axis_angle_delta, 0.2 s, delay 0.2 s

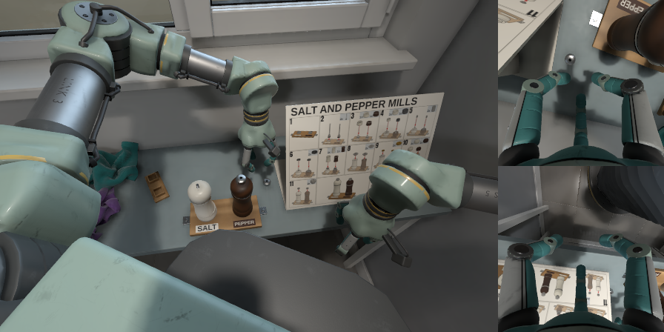R 365 -122 88, 0 0 -100, -15 99 0, 63, tips 0 -40 147, 34 20 147, -34 20 146. L 482 156 105, -6 -7 -100, -97 22 5, 38, tips 0 27 146, 23 -14 147, -23 -13 147. Base. Head 21 52. Camera 96 29 611, 57 22 -79, 37 -93 0

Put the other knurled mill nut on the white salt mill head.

right position: 0.0 -0.1 0.0; thumb: 0.0 -0.1 0.0; index: 0.0 0.0 0.0; middle: 0.0 0.0 0.0
left position: 0.4 -3.4 -5.6; rotation: -0.31 -0.40 0.86 8.1; thumb: 0.0 0.0 0.0; index: 0.0 0.0 0.0; middle: 0.1 0.0 -0.1
base: 0.0 0.0 0.0
